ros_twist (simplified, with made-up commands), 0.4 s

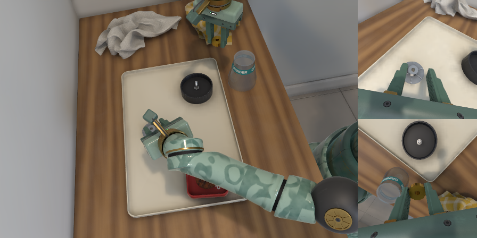R 508 -165 152, 0 0 -100, 90 -44 0, 28. L 667 51 55, 47 -66 -59, -82 -58 0, 36. Base. Camera 507 467 766, 12 -52 -84, -99 -7 -9

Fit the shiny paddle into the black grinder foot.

right_twist: {linear: {x: 0.000, y: 0.000, z: 0.000}, angular: {x: 0.00, y: 0.00, z: 0.00}}
right_gripper: {position: 0.000}
left_twist: {linear: {x: 0.034, y: -0.029, z: -0.009}, angular: {x: 0.00, y: 0.00, z: 0.00}}
left_gripper: {position: 0.036}
cmd_vel: {linear: {x: 0.000, y: 0.000}, angular: {z: 0.000}}
